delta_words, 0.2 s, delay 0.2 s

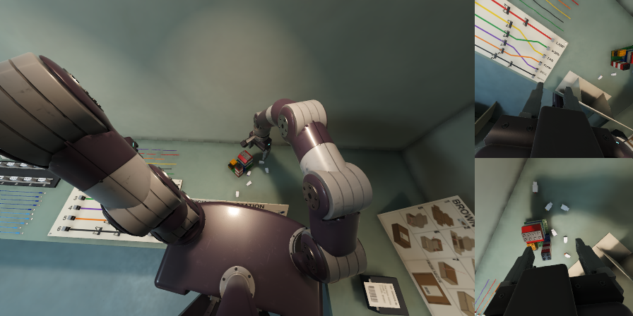R 103 717 452, 1 100 0, 69 -1 -72, 84. L -355 527 273, 1 100 0, 96 -1 30, 42. Base. Head 12 60. Camera 931, 0 87 50, 100 0 0

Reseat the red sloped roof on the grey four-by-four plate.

R left 46 down 67 away 47 cw 1 L right 0 tipaway 0 B500500500
